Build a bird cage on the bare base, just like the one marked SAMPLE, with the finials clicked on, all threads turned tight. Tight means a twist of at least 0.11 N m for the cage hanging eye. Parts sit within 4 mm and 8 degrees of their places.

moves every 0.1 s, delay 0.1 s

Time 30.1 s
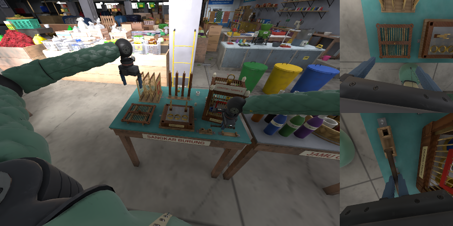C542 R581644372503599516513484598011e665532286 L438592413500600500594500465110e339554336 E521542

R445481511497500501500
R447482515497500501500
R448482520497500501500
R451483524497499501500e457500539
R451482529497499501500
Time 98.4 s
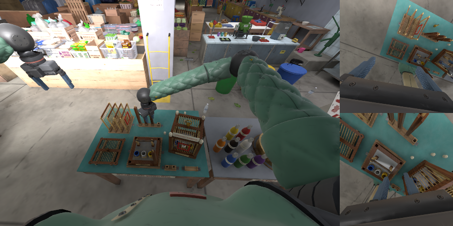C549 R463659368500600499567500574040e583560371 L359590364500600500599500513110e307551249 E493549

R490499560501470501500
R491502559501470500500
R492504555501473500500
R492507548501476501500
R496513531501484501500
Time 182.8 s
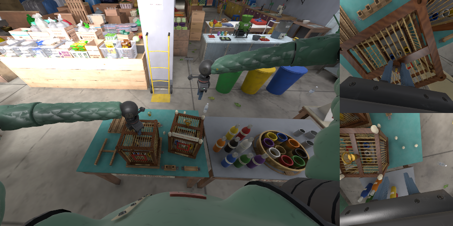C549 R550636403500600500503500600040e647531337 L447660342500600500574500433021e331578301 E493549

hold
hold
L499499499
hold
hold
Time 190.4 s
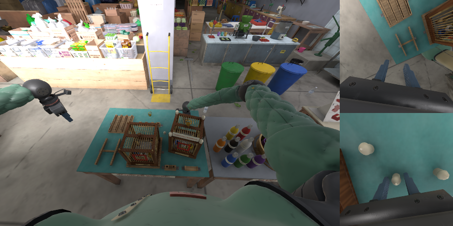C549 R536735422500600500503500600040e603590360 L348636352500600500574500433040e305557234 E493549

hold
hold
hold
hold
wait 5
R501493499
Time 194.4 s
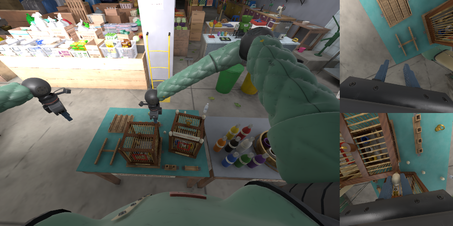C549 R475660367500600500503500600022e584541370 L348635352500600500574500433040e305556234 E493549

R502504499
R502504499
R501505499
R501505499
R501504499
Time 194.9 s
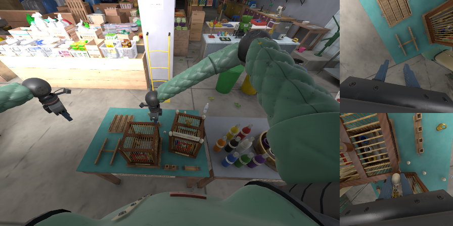C549 R475663367500600500503500600022e584543371 L348635352500600500574500433040e305556234 E493549

R501504499
R502504499
R502505499
R501505499
R501505498
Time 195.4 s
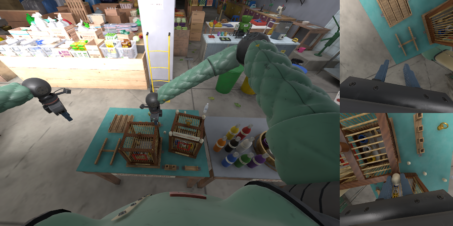C549 R475666367500600500503500600022e584545371 L348635352500600500574500433040e305556234 E493549

R502506498
R502508499
R502510499
R501499500500500500500
R502499499
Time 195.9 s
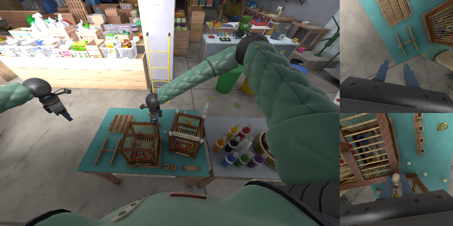C549 R474667367500600500503500600022e583546372 L348635352500600500574500433040e305556235 E493549

hold
hold
hold
hold
R501499499500500500520
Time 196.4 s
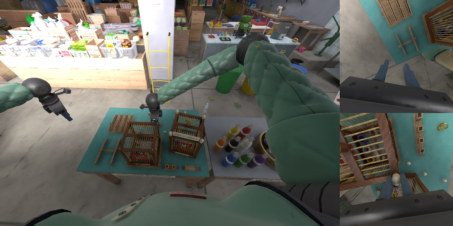C549 R475666367500600500503500600022e584545371 L348635352500600500574500433040e305556234 E493549

R501499499
hold
hold
hold
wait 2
R502492499
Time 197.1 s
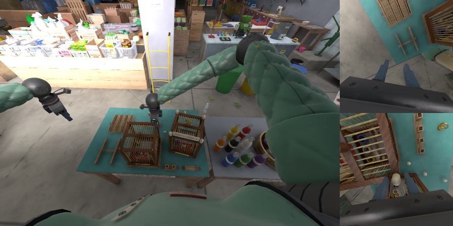C549 R475666367500600500503500600042e583546371 L348635352500600500574500433040e305556234 E493549

R502482499
R503475501
R505472504
R514475516e513487496
R526483529e519491495
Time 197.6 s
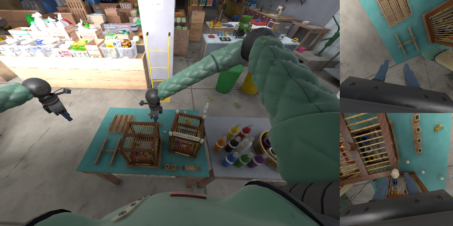C549 R476657368500600501503499600042e587540370 L348635352500600500574500433040e305556234 E493549

R534490540
R538495545
R539500546
R538500546
R538502546500500500500e515507495
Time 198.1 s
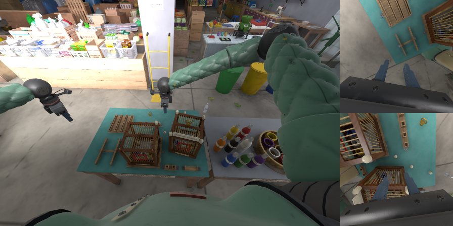C549 R492653389500600500503500600042e602538366 L348636352500600500574500433040e305556235 E493549

R538503545
R537504544
R538507545
R536512544
R537518544e498519502
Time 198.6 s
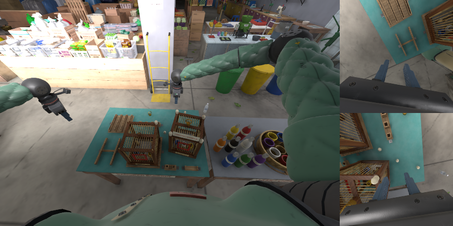C549 R510655412500600499503501600042e613541362 L348635352500600500574500433040e305556234 E493549

R535525541
R531530537
R528537533
R525543530
R520547524
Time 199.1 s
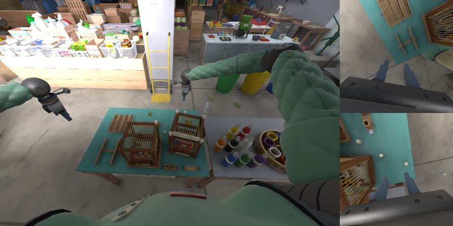C549 R528668435500600499503501600042e613553362 L348634352500600500574500433040e305556234 E493549

R517552519e474542507
R513555514e471543506
R510557511
R507557506
R504554503
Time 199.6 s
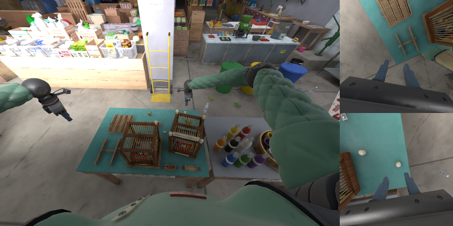C549 R538700448500600499503501600042e604574364 L348635352500600500574500433040e305556234 E493549

R501547501
R500532499
R500517498
R501506498
hold
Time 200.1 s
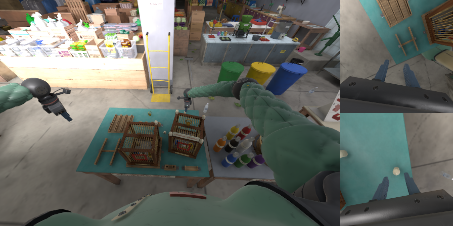C549 R539721449500600499503501600042e595590362 L348635351500600500574500433040e305556233 E493549

hold
R500500499e483509500 Le501496512
R500506499
R499512500
R499519498
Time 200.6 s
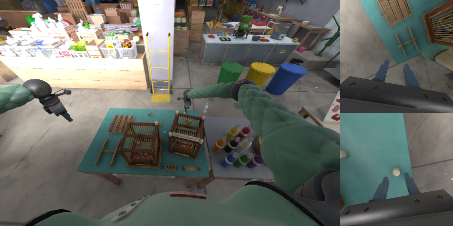C549 R539724449500600500503500600042e593592363 L348636352500600500574500433040e305556234 E493549

R500518500
R501518499
R501514499
R501506499
R501500498
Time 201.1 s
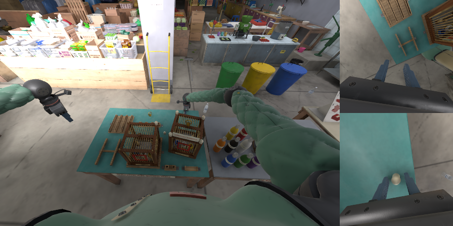C549 R539735449500600499503501600042e588601361 L348637351500600500574500433040e305556234 E493549

hold
R501498499
R501498500501500500460
R501498499501500500460
R501498499500500500460
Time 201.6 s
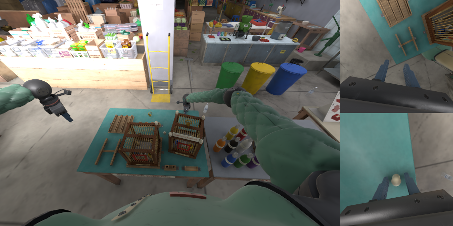C549 R539735449500600500503500600042e587601361 L348636352500600500574500433040e305556234 E493549

R501498499500500500465
hold
hold
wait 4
R501497498
R500490498
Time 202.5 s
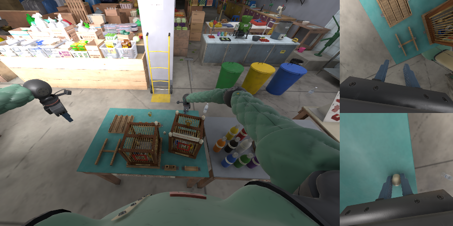C549 R539735449500600500503500600022e588601361 L348636352500600500574500433040e305556234 E493549

R496481496
R485473488
R473468479
R465466474
R460465471
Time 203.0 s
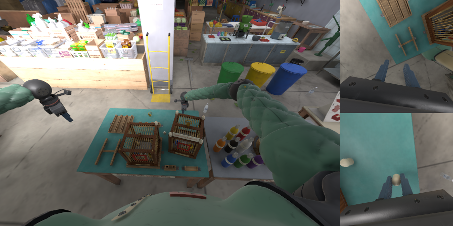C549 R530723443500600501503499600022e592591363 L348636351500600500574500433040e305556234 E493549

R458467469e487478509
R458468469
R457467469
R458468468
R457468468
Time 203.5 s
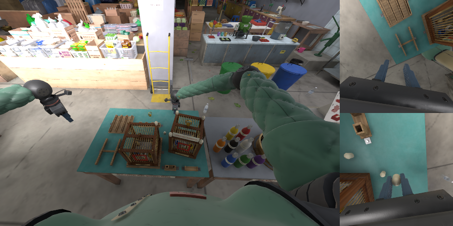C549 R507707427500600501503499600022e592576367 L348637352500600500574500433040e305556234 E493549

R457468468
R457469468e475485507
R458469469e473486507
R457469469e469487507
R458470469
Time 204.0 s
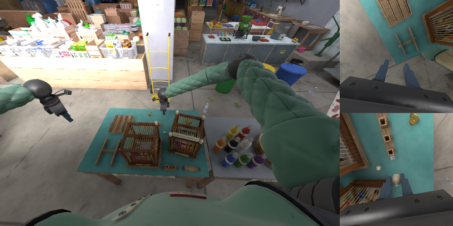C549 R484690410500600501503499600022e583564371 L348636352500600500574500433040e305556234 E493549

R457469468
R457470468
R458470469
R457471468
R457472468e460491502
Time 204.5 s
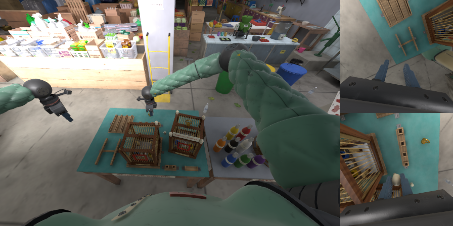C549 R460674393500600501503499600022e570555373 L349636352500600500574500433040e306556234 E493549

R456473467
R455474467
R456477467
R456481468
R462489471
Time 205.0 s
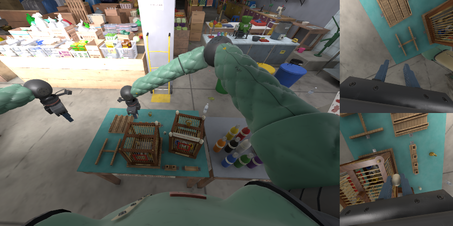C549 R436661376500600501503499600022e551548373 L349637352500600500574500433040e306556235 E493549

R474499479e466507496
R485506488
R495506495
hold
hold
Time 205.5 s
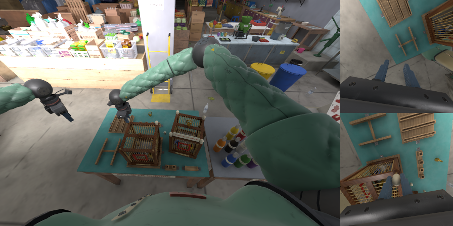C549 R425662368500600500503500600022e539549371 L349636352500600500574500433040e306556235 E493549

hold
hold
R500501499
R501503499
R502504499
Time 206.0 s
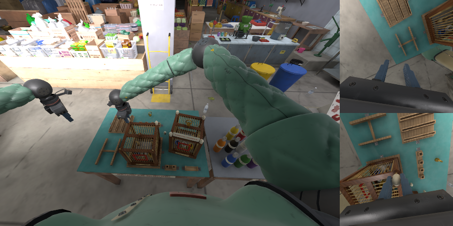C549 R425662368500600500503500600022e539549371 L349636352500600500574500433040e306556235 E493549

R502504499
R502504499
R501504499
R501504499
R501504499
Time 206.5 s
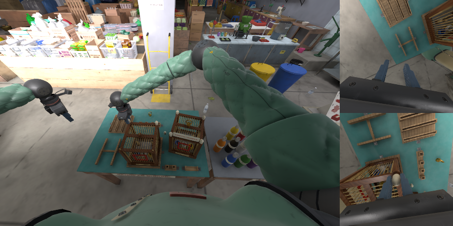C549 R425666368500600500503500600022e538551371 L349636352500600500574500433040e306556235 E493549

R501504499
R501505499
R502504499
R502505499
R502507499
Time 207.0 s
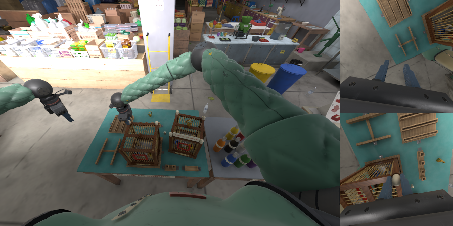C549 R425668369500600501503500600022e538553371 L349636352500600500574500433040e306556235 E493549

R502510499
R502510499
R501499499
R502498500
R501498500
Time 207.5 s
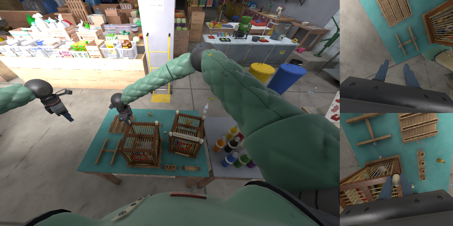C549 R425668369500600501503499600022e537553372 L349637352500600500574500433040e306556236 E493549

hold
hold
hold
hold
hold
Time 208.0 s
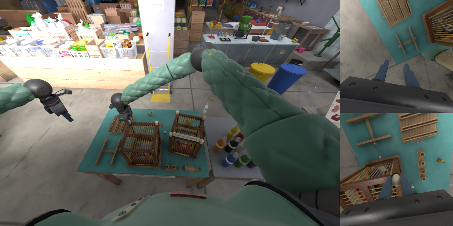C549 R425668368500600501503499600022e538553371 L349636352500600500574500433040e306556235 E493549

R501498499500500501520
hold
R502498499
hold
hold
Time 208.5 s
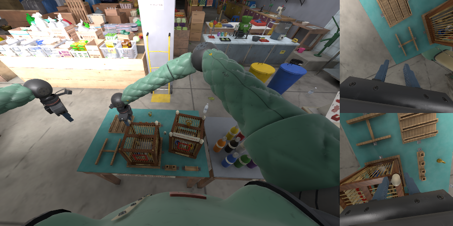C549 R425668368499600500503500600042e538553371 L349636352500600500574500433040e306556235 E493549

hold
R501495499
R501486499
R503476499
R508472501499502500500
R517475506499507499500
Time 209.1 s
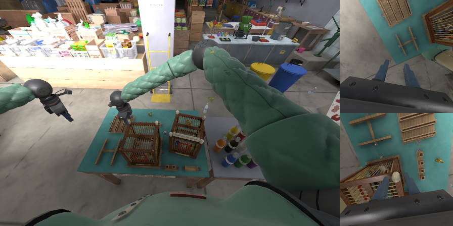C549 R426663368499600500503500600042e540550371 L349637352500600500574500433040e306556235 E493549

R533484514498514499500
R548495521497520499500e536499503
R555503525496523499500
R556507526496524499500
R556510525496524498500
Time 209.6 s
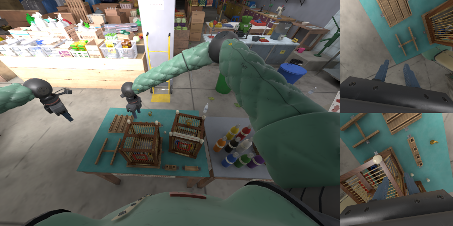C549 R444656378500600496531504595042e559544373 L349636352500600500574500433040e306556235 E493549

R556511524496524497500
R555512524496524497500e534508497
R555513524497524496500
R556513524497524496500
R557514525497524496500
